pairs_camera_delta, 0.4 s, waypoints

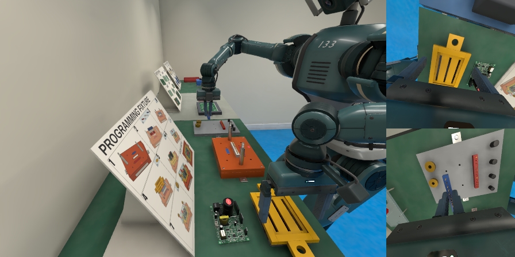R 74 -76 919, 2 91 40, 100 -3 3, 11. L 208 181 389, 2 92 40, -100 4 -5, 110. Base. Camera 400, -2 -91 -41

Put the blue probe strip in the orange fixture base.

R: position x=+16 y=-3 z=-89 rotation rx=+0.0 ry=+0.4 rz=-0.5 grip=-11 | L: position x=+0 y=+0 z=+0 rotation rx=+0.0 ry=+0.6 rz=+0.0 | base forward=+0 left=+0 turn_left=+0.0
